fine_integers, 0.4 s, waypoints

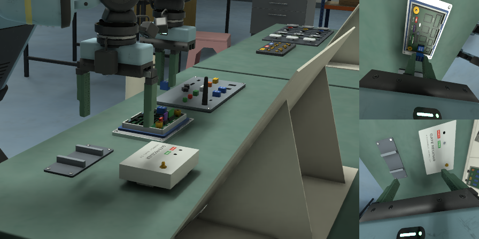R 610 -268 114, 1 0 -100, 100 5 1, 109. L 544 53 98, 0 0 -100, -100 -6 0, 18. Base. Camera 1104 -1095 412, -39 87 -30, 90 43 5
61007,-26797,11406,21603,22714,108,10937,54388,5315,9780,22815,-21563,-6,1780,0,0,0

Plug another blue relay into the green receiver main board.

61023,-26775,11417,21602,22714,116,10937,54133,2158,6601,22801,-21553,76,0,-16,16,-2
